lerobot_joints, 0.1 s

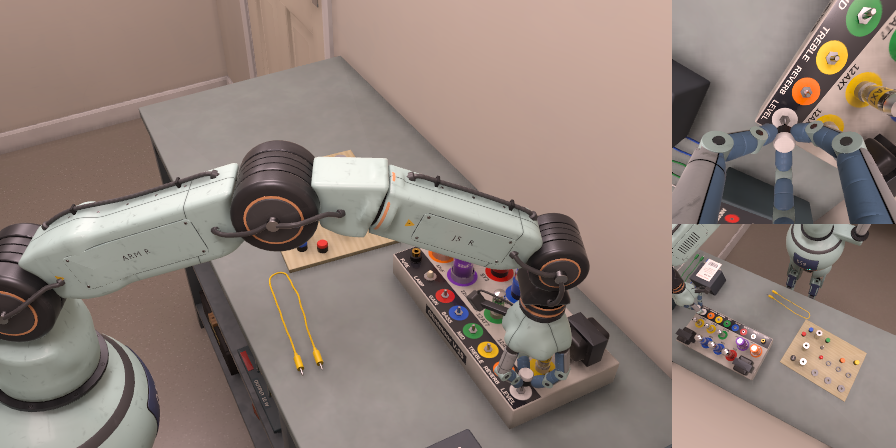R joints 29 59 49 3 68 -31, 591 -329 96, 0 1 -100, 100 2 0, 16, tips 0 -16 145, 14 8 146, -14 8 146. Torso joints 308. Base. Camera 84 -777 951, 32 68 -66, 89 -46 -4
{"j1.pos": 29.0, "j2.pos": 58.6, "j3.pos": 48.6, "j4.pos": 3.2, "j5.pos": 68.1, "j6.pos": -31.4, "grip.pos": 11, "thumb_x.pos": 0.0, "thumb_y.pos": -15.9, "thumb_z.pos": 145.4, "index_x.pos": 14.1, "index_y.pos": 8.1, "index_z.pos": 145.6, "middle_x.pos": -13.8, "middle_y.pos": 7.7, "middle_z.pos": 145.6, "t1.pos": 308.3, "forward.pos": 0.0, "left.pos": 0.0, "turn_left.pos": 0.0}

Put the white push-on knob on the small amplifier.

{"j1.pos": 28.9, "j2.pos": 58.7, "j3.pos": 48.4, "j4.pos": 3.2, "j5.pos": 68.0, "j6.pos": -31.3, "grip.pos": 1, "thumb_x.pos": 0.0, "thumb_y.pos": -6.9, "thumb_z.pos": 141.0, "index_x.pos": 3.1, "index_y.pos": 0.1, "index_z.pos": 139.6, "middle_x.pos": -1.8, "middle_y.pos": 1.3, "middle_z.pos": 139.1, "t1.pos": 308.4, "forward.pos": 0.0, "left.pos": 0.0, "turn_left.pos": 0.0}
